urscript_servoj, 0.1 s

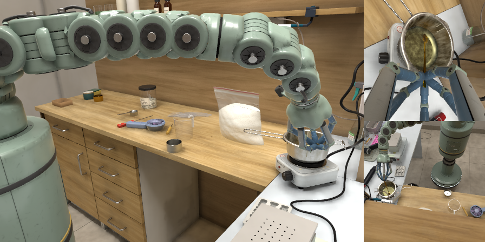R joints 41 28 8 3 33 21 15, 624 -507 147, 61 -2 -79, 10 -99 11, 3, tips 0 -7 190, 6 -2 191, 4 6 192, -6 8 191, -5 -2 191. Torso joints 134. Camera -132 -691 485, 71 62 -34, 64 -76 -5
servoj([0.7239, 0.4970, 0.1395, 0.0500, 0.5757, 0.3696, 0.2538])
rq_move(250)
set_thumb([0.000, -0.007, 0.190])
set_index([0.006, -0.002, 0.191])
set_middle([0.004, 0.006, 0.192])
set_ring([-0.006, 0.008, 0.191])
set_little([-0.005, -0.002, 0.191])
set_torso([0.134])

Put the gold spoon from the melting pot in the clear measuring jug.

servoj([0.7218, 0.4891, 0.1407, 0.0491, 0.5609, 0.3767, 0.2709])
rq_move(243)
set_thumb([0.000, 0.005, 0.185])
set_index([-0.013, 0.005, 0.181])
set_middle([-0.009, -0.013, 0.181])
set_ring([0.006, -0.009, 0.181])
set_little([0.013, 0.004, 0.182])
